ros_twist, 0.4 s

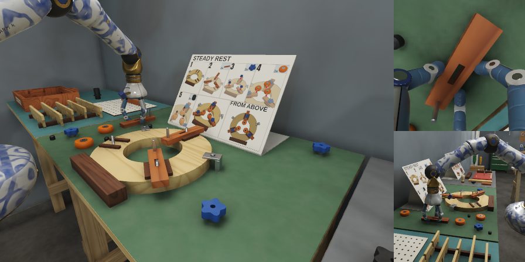R 609 188 18, -1 0 -100, -2 100 0, 46, tips 0 -30 147, 26 16 146, -27 16 146. Base. Camera 188 -589 279, 66 67 -35, 71 -70 -1

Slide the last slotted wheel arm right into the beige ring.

twist: {linear: {x: -0.011, y: -0.011, z: 0.064}, angular: {x: 0.00, y: 0.00, z: -0.09}}
gripper: {position: 0.030}
thumb: {thumb_x: 0.000, thumb_y: 0.000, thumb_z: 0.000}
index: {index_x: 0.000, index_y: 0.000, index_z: 0.000}
middle: {middle_x: -0.001, middle_y: 0.001, middle_z: 0.003}
cmd_vel: {linear: {x: 0.000, y: 0.000}, angular: {z: 0.000}}
